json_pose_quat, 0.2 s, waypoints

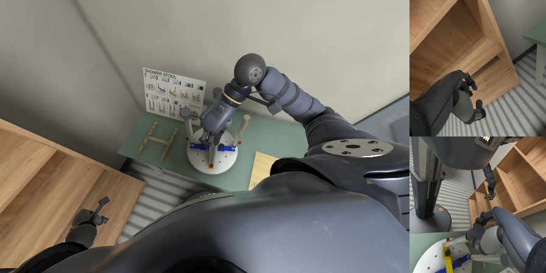R 299 -129 411, 0 0 -100, -34 94 0, 27, tips 14 26 124, 23 67 125, 5 70 125, -10 42 56, -22 42 51. L 240 416 133, 0 0 -100, -64 -77 0, 14, tips 17 -27 106, 17 -67 108, 6 -44 74, -10 -40 66, -21 -39 60. Base. Head -20 62. Camera 111 -22 821, 44 -16 -88, -34 -94 0
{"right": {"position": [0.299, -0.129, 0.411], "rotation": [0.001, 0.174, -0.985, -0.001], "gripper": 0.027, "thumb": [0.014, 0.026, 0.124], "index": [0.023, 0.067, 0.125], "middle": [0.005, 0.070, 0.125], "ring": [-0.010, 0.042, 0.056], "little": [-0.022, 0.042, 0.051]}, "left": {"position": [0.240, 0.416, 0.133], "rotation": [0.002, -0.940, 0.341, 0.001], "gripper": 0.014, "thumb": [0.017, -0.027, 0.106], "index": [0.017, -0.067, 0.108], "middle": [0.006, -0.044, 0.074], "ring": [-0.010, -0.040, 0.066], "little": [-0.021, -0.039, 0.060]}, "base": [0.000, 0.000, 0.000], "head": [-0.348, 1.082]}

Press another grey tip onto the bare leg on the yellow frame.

{"right": {"position": [0.299, -0.130, 0.400], "rotation": [0.000, 0.174, -0.985, -0.001], "gripper": 0.012, "thumb": [0.018, 0.065, 0.107], "index": [0.021, 0.044, 0.117], "middle": [0.005, 0.048, 0.115], "ring": [-0.011, 0.043, 0.056], "little": [-0.021, 0.041, 0.052]}, "left": {"thumb": [0.016, -0.027, 0.106], "index": [0.017, -0.068, 0.108], "little": [-0.021, -0.040, 0.060]}, "head": [-0.345, 1.081]}
